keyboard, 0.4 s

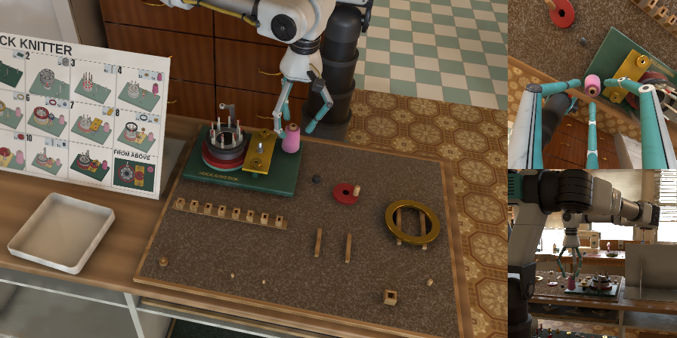R 115 684 788, 0 100 0, -98 0 19, 55, tips 0 -34 199, 29 17 199, -30 17 200. Base. Camera 1583, 3 72 69, 100 -4 0

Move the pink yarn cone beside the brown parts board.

> f6 x14 thumb 0 5 0 index -5 -2 0 middle 6 -3 0
